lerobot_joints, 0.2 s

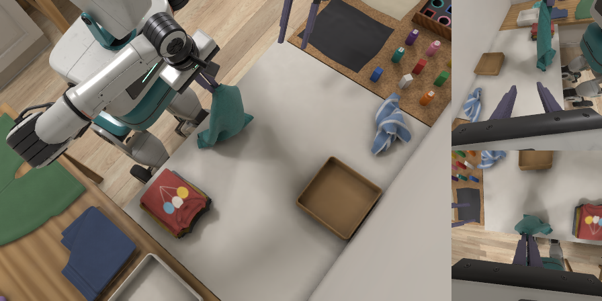R joints 146 20 -102 92 -37 83 83, 354 3 293, 8 23 -97, -23 -94 -25, 4. L joints 103 72 -74 95 -51 88 -53, 447 263 219, 14 -65 -74, -99 -11 -10, 56. Torso joints 218. Base. Camera 692 -330 1065, -26 25 -93, 85 52 -10
{"right_j1.pos": 146.4, "right_j2.pos": 20.1, "right_j3.pos": -102.3, "right_j4.pos": 92.0, "right_j5.pos": -37.2, "right_j6.pos": 83.4, "right_j7.pos": 83.2, "right_grip.pos": 3, "left_j1.pos": 102.7, "left_j2.pos": 71.7, "left_j3.pos": -74.5, "left_j4.pos": 95.3, "left_j5.pos": -51.2, "left_j6.pos": 88.2, "left_j7.pos": -52.7, "left_grip.pos": 43, "t1.pos": 218.2, "forward.pos": 0.0, "left.pos": 0.0, "turn_left.pos": 0.0}

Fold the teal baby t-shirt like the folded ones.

{"right_j1.pos": 144.5, "right_j2.pos": 19.5, "right_j3.pos": -104.4, "right_j4.pos": 93.3, "right_j5.pos": -40.9, "right_j6.pos": 80.9, "right_j7.pos": 82.6, "right_grip.pos": 0, "left_j1.pos": 102.8, "left_j2.pos": 69.7, "left_j3.pos": -74.9, "left_j4.pos": 94.7, "left_j5.pos": -53.7, "left_j6.pos": 88.6, "left_j7.pos": -53.6, "left_grip.pos": 40, "t1.pos": 218.2, "forward.pos": -0.1, "left.pos": 0.0, "turn_left.pos": 0.0}
